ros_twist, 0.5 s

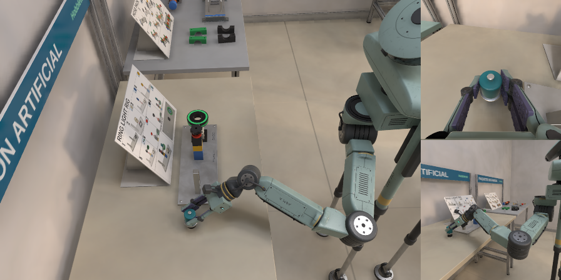R 834 224 911, 81 17 -56, 20 -98 0, 38. Camera 759 851 1979, -1 -67 -74, -100 6 -4

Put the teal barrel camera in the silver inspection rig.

twist: {linear: {x: -0.001, y: -0.005, z: 0.066}, angular: {x: 0.00, y: 0.00, z: 0.00}}
gripper: {position: 0.029}
